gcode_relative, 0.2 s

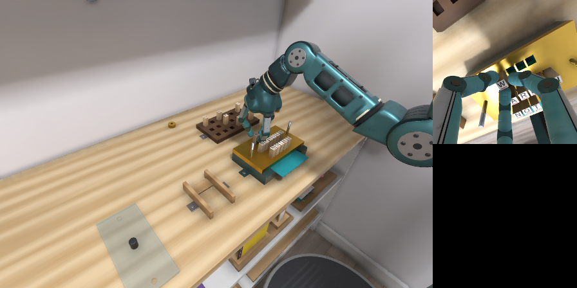R 446 73 879, 2 -5 -100, -82 -57 2, 16, tips 0 -19 152, 12 7 152, -14 8 152. Base. Camera 95 487 1261, 62 -47 -63, -58 -81 2

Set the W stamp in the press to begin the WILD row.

G91 G1 X-0.2 Y0.0 Z16.3 A0.0 B0.0 C0.0 S19.2
M100 (thumb) 0.0 -1.2 -0.8
